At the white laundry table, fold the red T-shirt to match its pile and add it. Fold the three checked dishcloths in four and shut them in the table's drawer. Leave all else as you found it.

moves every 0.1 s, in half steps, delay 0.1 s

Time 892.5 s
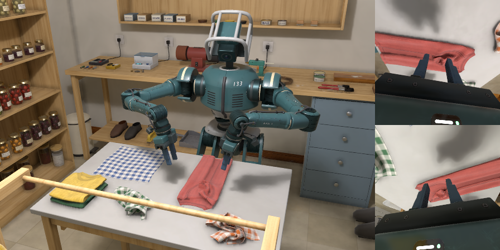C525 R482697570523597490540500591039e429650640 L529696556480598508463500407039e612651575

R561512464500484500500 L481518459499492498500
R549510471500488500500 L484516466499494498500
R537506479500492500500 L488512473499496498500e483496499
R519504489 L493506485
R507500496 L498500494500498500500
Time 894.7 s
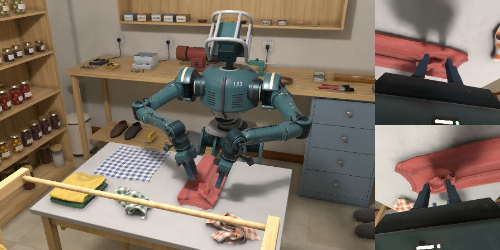C525 R502710559535593488533500595036e443660628 L522712550469594511468500405039e608661575

R524530488496500493500 L491534502502500509500
R512522492498500494500 L496524501
R504518499 L498520501500500503500
R500518500500500500500e500500500 L500518500
R500516500 L500516500
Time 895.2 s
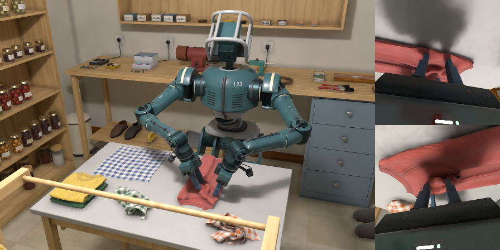C525 R506716557539591487532500595036e445664628 L521719550464593512468500405039e608665576

R500508500
L500504500
hold
R500500500500500500490
hold
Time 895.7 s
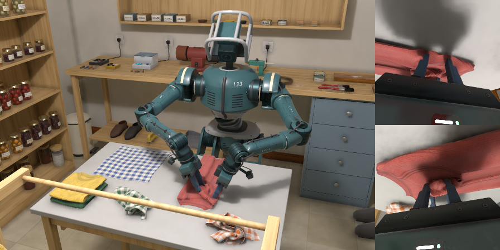C525 R505718557538591487532500595036e445664628 L521720550464593512468500405039e608666576

hold
hold
R499500498500500500490
R499500498500500500490
hold
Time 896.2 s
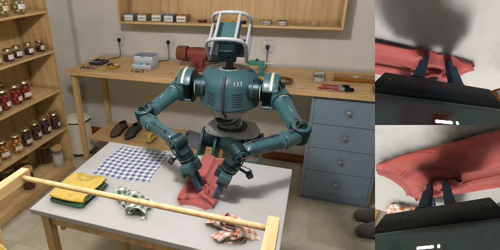C525 R505718557538591487533500595016e445664628 L521720550464593512468500405039e608666576

hold
R500500500500500500492
hold
hold
R500500500500500500503
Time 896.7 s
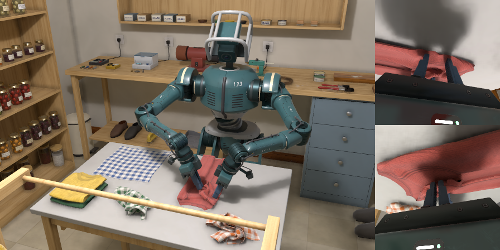C525 R505718557538591487532500595007e445664628 L521720550464593512468500405039e608666576

R500502500500500500495
R502502499500500500495
hold
R500500500
hold
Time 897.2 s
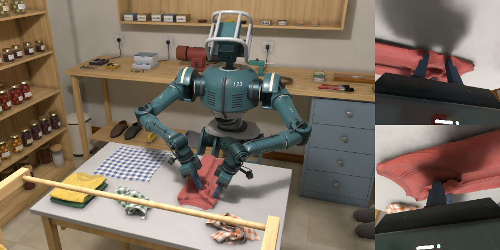C525 R505718557538591487532500595000e445664628 L521720550464593512468500405039e608666576

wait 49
R498496501
R496492501
R488490502
R481492506
R475496508
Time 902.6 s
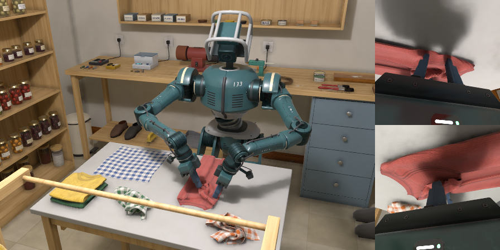C525 R502716558538591487533500595000e443664629 L521720550464593512468500405039e608666576

R475500508
R477506509
R478508508
R484506506
R491502502
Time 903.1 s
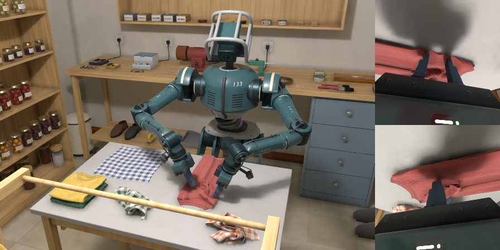C525 R497717560538591487533500595000e439664632 L521720550464593512468500405039e608666576

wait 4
R500502500
hold
hold
hold
R496484498500500503507
R493464498502500506516
R488446495503500510500
